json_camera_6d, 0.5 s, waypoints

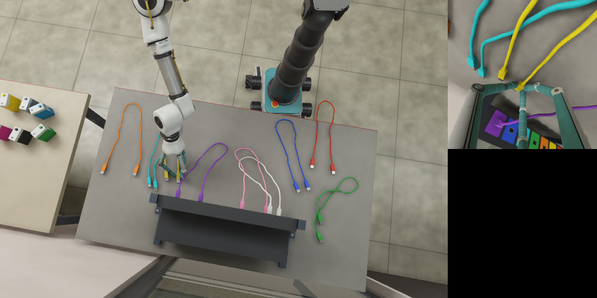R -180 107 1209, 5 73 68, 99 -10 4, 8, tips 0 -18 198, 4 5 198, -6 5 198. Base. Camera 1218, 0 -20 -98
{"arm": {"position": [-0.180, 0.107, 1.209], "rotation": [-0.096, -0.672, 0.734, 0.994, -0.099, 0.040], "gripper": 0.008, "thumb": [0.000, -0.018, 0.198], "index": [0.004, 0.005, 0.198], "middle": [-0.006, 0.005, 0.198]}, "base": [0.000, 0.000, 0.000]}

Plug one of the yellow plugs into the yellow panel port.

{"arm": {"position": [-0.180, 0.106, 1.209], "rotation": [-0.096, -0.672, 0.734, 0.994, -0.099, 0.039], "gripper": 0.006, "thumb": [0.000, 0.000, 0.192], "index": [-0.006, -0.014, 0.190], "middle": [0.008, -0.009, 0.191]}, "base": [0.000, 0.000, 0.000]}
